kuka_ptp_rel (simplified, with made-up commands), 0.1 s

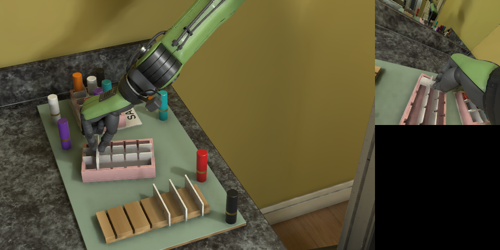R joints -15 44 79 -43 78, 378 -561 69, 12 -8 -99, 54 -83 14, 0, tips 15 41 125, 16 54 126, 6 44 67, -10 41 59. Torso joints 858. Base. Camera 1030 87 814, -66 -43 -61, -55 84 0

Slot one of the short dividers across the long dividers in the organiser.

PTP_REL {A1 -0.16, A2 -0.03, A3 -0.04, A4 0.30, A5 0.56}
